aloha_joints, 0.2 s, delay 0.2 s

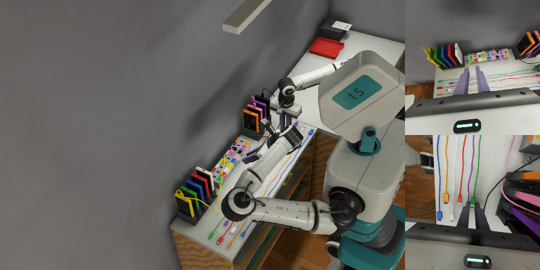R joints 89 52 -99 97 -91 81 -45, 478 -281 16, 0 0 -100, 100 0 0, 15. L joints 112 35 -85 132 -105 96 95, 440 105 244, 64 0 -77, 0 -100 0, 20. Torso joints 353. Base. Camera -148 1034 1544, 45 -53 -72, -83 -55 -11
[1.955, 0.615, -1.482, 2.297, -1.826, 1.672, 1.660, 0.16, 1.562, 0.915, -1.722, 1.692, -1.592, 1.418, -0.787, 0.12, 0.353, 0.000, 0.000, 0.000]

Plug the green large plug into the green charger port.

[1.956, 0.615, -1.480, 2.295, -1.823, 1.673, 1.659, 0.16, 1.690, 1.051, -1.634, 1.776, -1.383, 1.485, -0.844, 0.00, 0.352, 0.000, 0.000, 0.000]
